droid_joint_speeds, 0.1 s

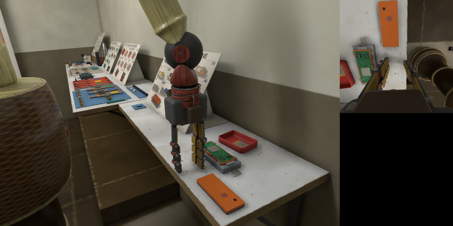R joints 48 31 36 88 0 25 54, 405 -413 787, 1 -1 -100, -98 20 -1, 46. Torso joints 249. Base. Camera 90 -770 1112, 55 75 -36, 79 -61 -6

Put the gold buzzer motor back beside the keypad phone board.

[-0.02, -0.02, -0.03, -0.02, 0.00, 0.07, -0.44, 0.79, 0.000, 0.000, 0.000, 0.00]
